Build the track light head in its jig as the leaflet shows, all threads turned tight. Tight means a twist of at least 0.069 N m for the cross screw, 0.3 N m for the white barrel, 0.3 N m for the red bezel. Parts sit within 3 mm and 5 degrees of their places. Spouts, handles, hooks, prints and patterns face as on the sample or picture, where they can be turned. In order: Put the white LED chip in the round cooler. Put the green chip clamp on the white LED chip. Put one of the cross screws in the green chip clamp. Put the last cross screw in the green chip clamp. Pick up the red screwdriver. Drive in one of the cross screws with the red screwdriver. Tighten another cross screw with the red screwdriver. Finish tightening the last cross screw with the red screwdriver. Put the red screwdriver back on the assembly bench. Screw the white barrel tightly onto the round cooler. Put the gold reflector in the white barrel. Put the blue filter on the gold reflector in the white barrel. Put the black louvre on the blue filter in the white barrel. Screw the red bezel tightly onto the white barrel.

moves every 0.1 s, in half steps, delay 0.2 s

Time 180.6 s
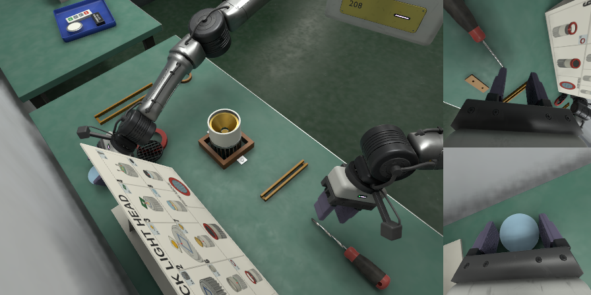C555 R403677355426557465458500591074e485627433 L547653311463591479407462501038e645604324

R523450505500492500500
R539440509502486498500
R562436514502484498500e449456591
R579436518502484498500
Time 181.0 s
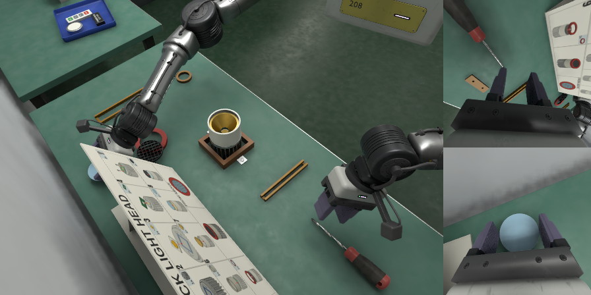C555 R406669355427557462454500589074e480624440 L547653310463591479407462501038e645604324

R591442521500484498500
R594450523500484498500
R597456522500482498500
R599460522500482498500
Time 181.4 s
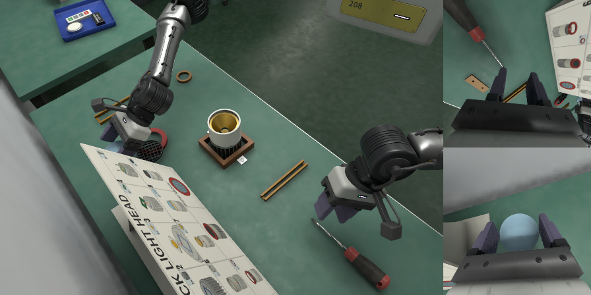C555 R422657360433558455444500583074e471616458 L547653311463591479407462501038e645604324

R601464522500484500500
R601468522502484500500
R604472523500484500500
R606476523500484498500
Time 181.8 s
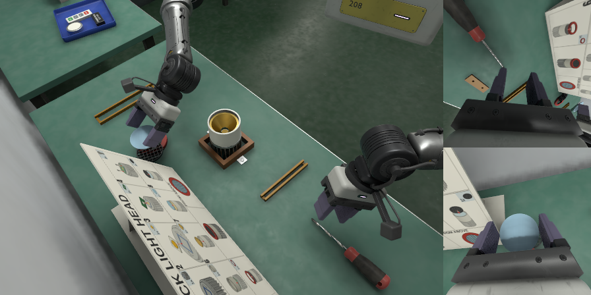C555 R443649365438558447435500576074e467613469 L547653311463591479407462501038e645604324

R606480523500484498500
R605480521500484500500
R606484523500484500500
R606486523500484500500
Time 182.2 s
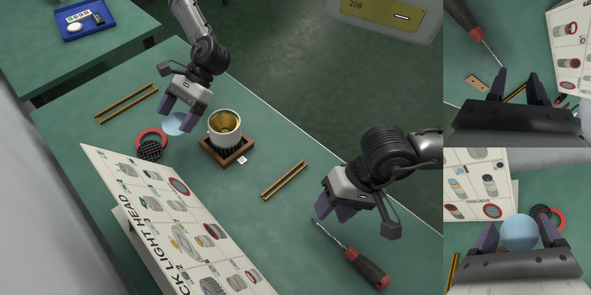C555 R464644370445559441427500568074e466611475 L547653311463591479407462501038e645604324

R601492522498484500500
R595496518498482500500
R576500515500482500500e500498496
R554502511500484500500
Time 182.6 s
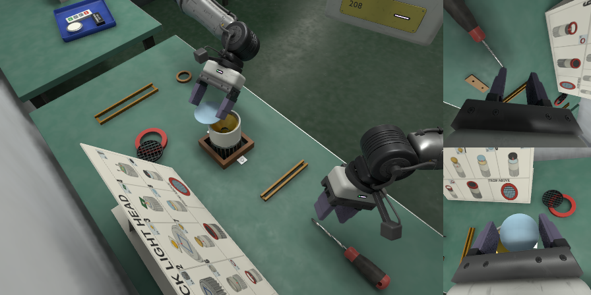C555 R485642376451558434420500559074e466611476 L547653311463591479407462501038e645604324

R527502505
hold
hold
R500500500
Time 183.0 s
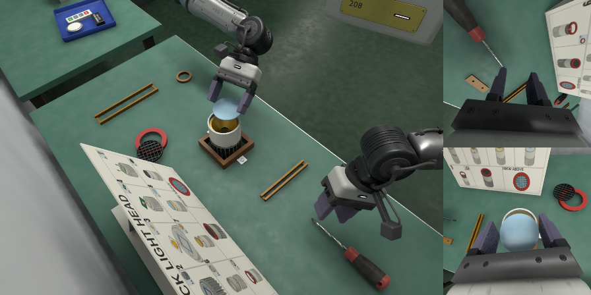C555 R495642378457558430415500552074e466611476 L547653311463591479407462501038e645604324

R500502498
R495510491
R488518481
R485522480
R488520481498500498500
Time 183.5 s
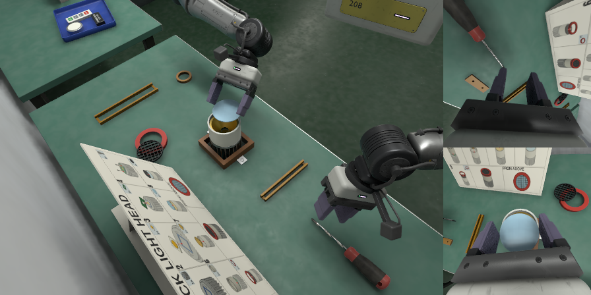C555 R494643376457558430415500552074e466612475 L547653311463591479407462501038e645604324

R493518489
R498514496
R500510500
R500504500
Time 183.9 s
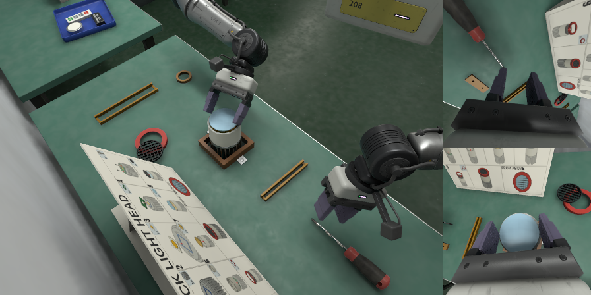C555 R492647373458558430415501552074e467614474 L547653311463591479407462501038e645604324

hold
hold
R500500500500500500510
hold
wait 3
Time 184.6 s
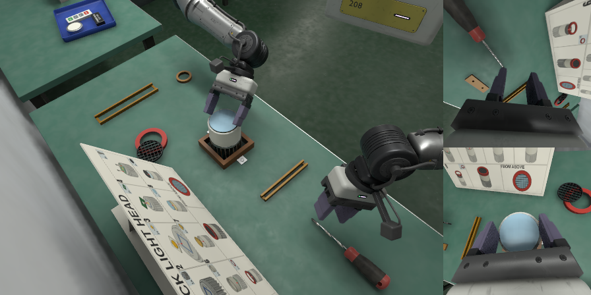C555 R492648373458557430415501552074e467615474 L547653311463591479407462501038e645604324

hold
R496492500502502498500
R492478501505506495500
R474466499507514491500
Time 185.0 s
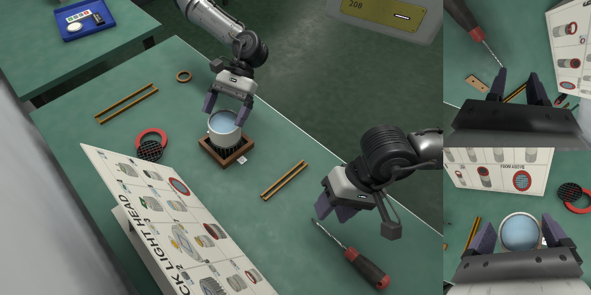C555 R492648373458557430415501552084e467615474 L547653311463591479407462501038e645604324

R447466498510518487500
R421480500512522484500
R405496500512524482500
R399514498514526484500
